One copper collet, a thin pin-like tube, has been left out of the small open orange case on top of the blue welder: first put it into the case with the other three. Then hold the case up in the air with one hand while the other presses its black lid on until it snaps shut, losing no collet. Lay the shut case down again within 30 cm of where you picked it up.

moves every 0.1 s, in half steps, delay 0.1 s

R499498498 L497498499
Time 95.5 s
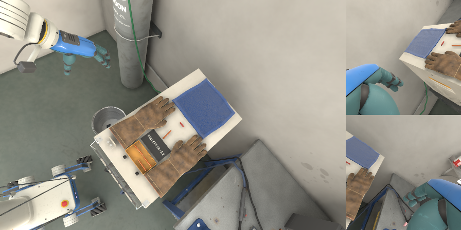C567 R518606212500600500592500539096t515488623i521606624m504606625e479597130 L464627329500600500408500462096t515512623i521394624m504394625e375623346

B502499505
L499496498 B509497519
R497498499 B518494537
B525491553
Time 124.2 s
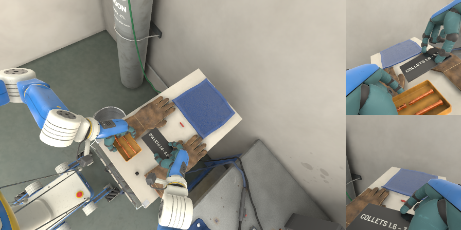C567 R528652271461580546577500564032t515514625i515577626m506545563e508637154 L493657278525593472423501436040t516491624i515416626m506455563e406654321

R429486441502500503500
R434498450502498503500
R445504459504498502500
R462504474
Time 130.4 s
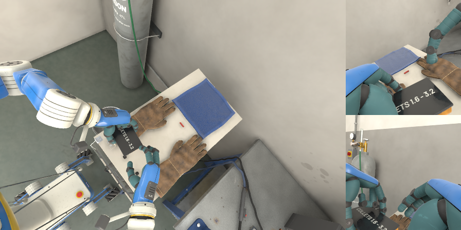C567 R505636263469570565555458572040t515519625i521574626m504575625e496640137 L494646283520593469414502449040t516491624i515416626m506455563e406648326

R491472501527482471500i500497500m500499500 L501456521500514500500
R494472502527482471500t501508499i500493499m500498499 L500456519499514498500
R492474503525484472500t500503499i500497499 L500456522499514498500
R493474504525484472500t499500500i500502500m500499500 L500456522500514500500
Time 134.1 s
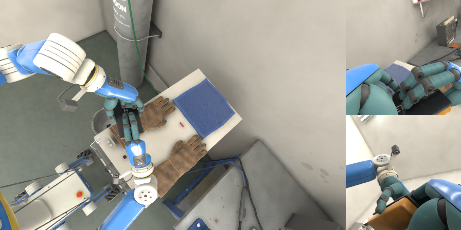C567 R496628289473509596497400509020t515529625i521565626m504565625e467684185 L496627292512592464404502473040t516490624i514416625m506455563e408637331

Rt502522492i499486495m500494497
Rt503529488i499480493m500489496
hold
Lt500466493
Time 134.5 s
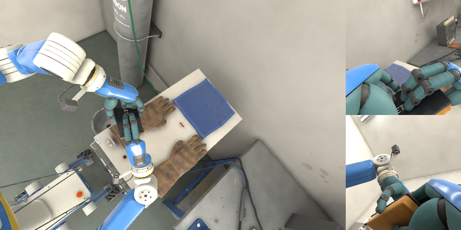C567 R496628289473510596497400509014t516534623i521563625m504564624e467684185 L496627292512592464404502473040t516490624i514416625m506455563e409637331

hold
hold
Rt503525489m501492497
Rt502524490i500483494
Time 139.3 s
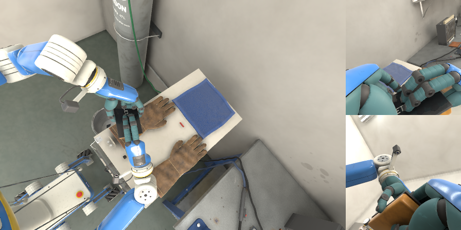C567 R496631289473509596497400508014t516536623i521565625m504566625e466684185 L496628292512593464404501473040t513491624i515416625m506455563e408637331

R499512498t501513495i500485495m500492497
R499490498t500503499i500494499m500496499
R497472499t500497501i499500500m500499500
R497472499t500496501i499502500m500502500
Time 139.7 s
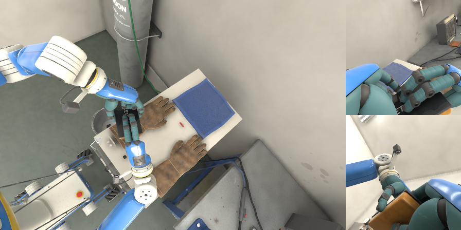C567 R496631289473509596497400508016t516536623i521567626m504568626e466684184 L496628292512593464404502473040t513490624i515416625m506455563e408637331

Rt500495500i499504500m500504500
Rt500489500i500506500m500507500 Lt504466493
R497496495t499487500i500503500m500503500
R501496483t499491501
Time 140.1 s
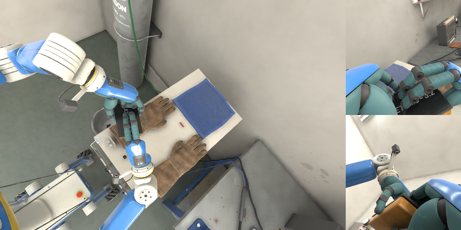C567 R497628289473510596497400509030t516527624i521572626m504573626e468683184 L496627292512593465404502473040t513491624i515416625m506455563e409636331

R507494467497500499500t500497501
R512490449488500496500 Lt504466493
R515484435477500494500
R515478431470500491500e570452402
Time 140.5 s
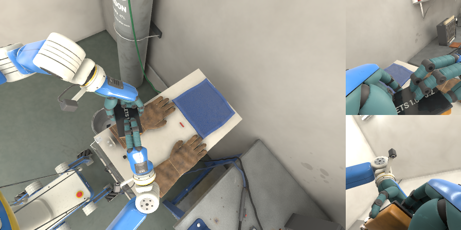C567 R498628283474515595496401514036t515521625i521572626m504573626e470683179 L495627292512593464404502473040t514490624i515416625m506455563e409637331

R516472433467500490500e577438401
R514468444466500491500e575428414
R510468456467500490500e567426431 Lt504466493
R504476473478500492500
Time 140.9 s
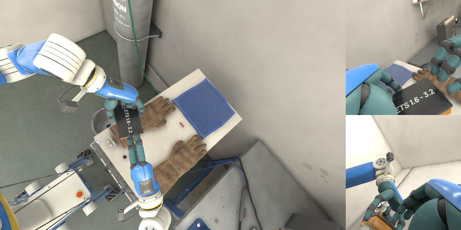C567 R502623269475539589489408538036t515521625i521572626m504573626e486669157 L496627292512593465404502473040t514490624i515416625m506455563e409637331

hold
hold
hold
hold
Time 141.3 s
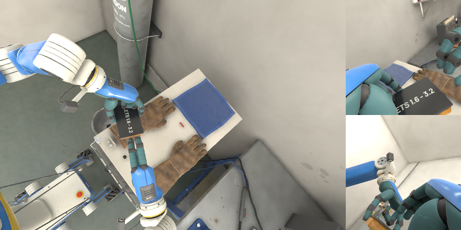C567 R502622268476543587488410541036t515521625i521572626m504573626e488666155 L496627292512593465404502473040t515490624i515416625m506455563e409637331

hold
hold
R497498499
hold
R497498499
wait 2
R492508517509500503500
R487520535522498508500
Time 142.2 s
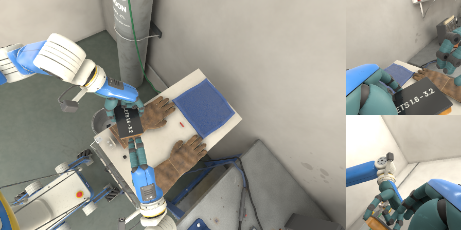C567 R503622268476543587488410541036t515521625i521572626m504573626e487667156 L496627292512593465404502473040t515490624i515416625m506455563e409637331

R481526555530498509500
R477522565530500509500
R475518568529500508500
R476514566528500506500
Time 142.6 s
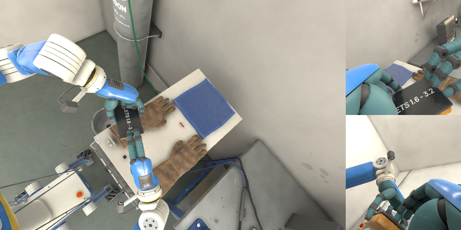C567 R500627279473525593494403524036t515521625i521572626m504573626e476679172 L496627292512593465404502473040t515490624i515416625m506455563e409637331

R480508553519500504500
R484502541
R491498523
hold
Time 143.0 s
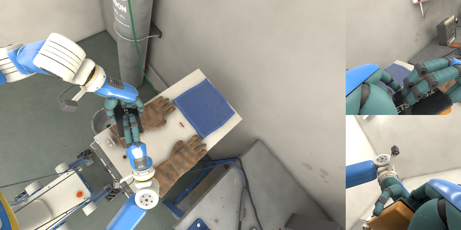C567 R496628289473513595496401513036t515521625i521572626m504573626e471682182 L496627292512593465404502473040t515490624i515416625m506455563e409637331

R499498498
Rt500506500i500493500m500494500
hold
Rt500506500i501493500m500494500
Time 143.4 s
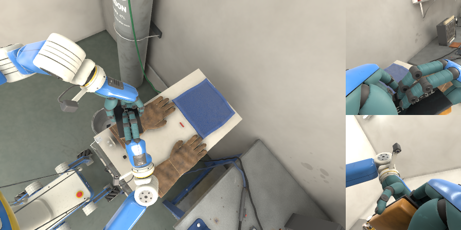C567 R496628289473514595496401513033t515523625i521571626m504571626e471682182 L496627292512593465404502473040t515490624i515416625m506455563e409637331

Rt500505500i501493500m500494500
Rt500505500i500493500m500494500
Rt500505499i500498499m500494499
Rt500502499i500496498m500498499
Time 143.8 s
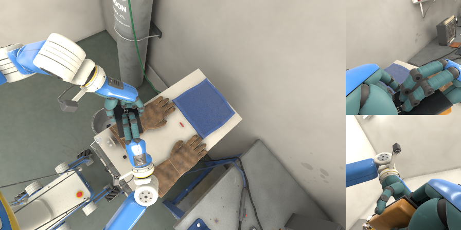C567 R496628289473514595496401513018t516530625i521563627m504564626e471682182 L496627292512593465404502473040t515490624i515416625m506455563e409637331

Rt500509497i499491497m501497498
Rt501519494i499484495m501494497
Rt503529489i499479492m501490496
Rt503530488i499478491m500489496
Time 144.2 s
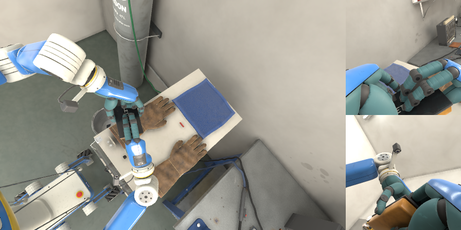C567 R496628289473514595496401513015t515531624i521561626m504562625e471682182 L496627292512593465404502473040t516490624i515416625m506455563e409637331

Ri498478491
hold
hold
hold
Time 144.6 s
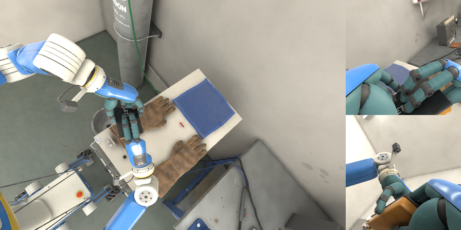C567 R497628289473514595496401513013t516533624i523560626m504561625e471682182 L496627292512593465404503473040t516490624i515416625m506455563e409637331

hold
Rt503528488
hold
hold
Rm501490495
hold
Rt504528488m500490495
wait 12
Ri497478491
hold
Ri496478490
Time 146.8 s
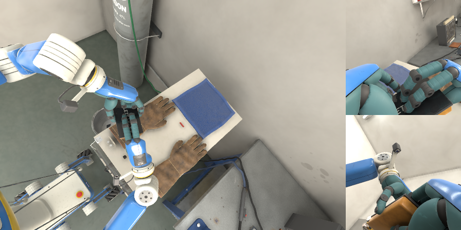C567 R497628289473514595496401513013t516533624i524560626m504561625e471682182 L496627292512593464404502473040t516491624i515416625m506455563e409637331

Ri494478490
hold
hold
Rt505528488i500478491
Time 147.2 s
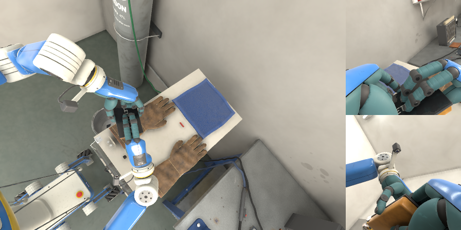C567 R496628289473514595496401513013t515533624i520560626m504561625e471682182 L496627292512593465404502473040t516490624i515416625m506455563e409637331

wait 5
Rt505528488
hold
hold
hold
hold
R499508498e501500494
R498518497
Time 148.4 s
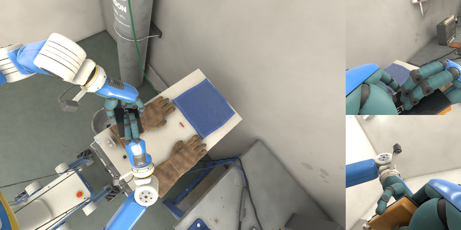C567 R496628289473513595496401513013t515533624i517561626m503561625e471682182 L496627292512593464404502473039t516490624i515416625m506455563e409637331

R500528496t504528488
R501530497i503476490
R501524497t504526489
Rt504524490m501487495
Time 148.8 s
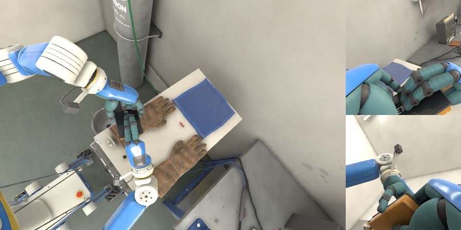C567 R496631289472512595496401512013t514536623i516564626m503564626e469683182 L496629292511593464404501473039t515490624i515416625m506455563e408638331

R502514499t504523490
Rt504525489i504475490m502487495
hold
R499512498t504524489i501474490
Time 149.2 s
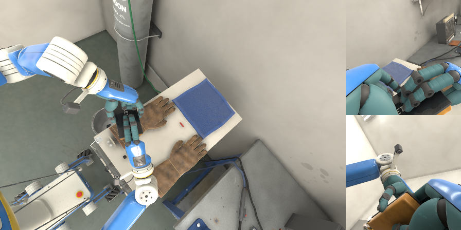C567 R497632289473512595496401512012t516538623i523565627m505565626e469683182 L495629292511593464404501473040t515490624i515416625m506455563e408638331

hold
Rt502522490i496474490
R497504499t501516493i498478492m499488495
R497494499t501512495i499481493m499490496
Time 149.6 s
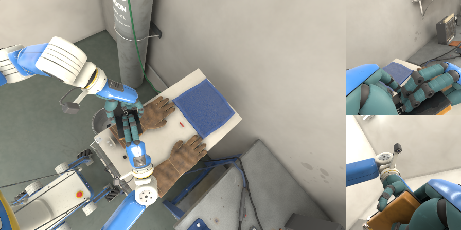C567 R496632289473512595496401512013t516538623i520566627m505566626e469683182 L495629292511593464404501473040t515490624i515416625m506455563e408638331

R498484501t501508497i500483495m500491497
R497478499t501507498i500485496
R497482499t501506498i500487496m501493498
Rt500506498i500489497m500495498
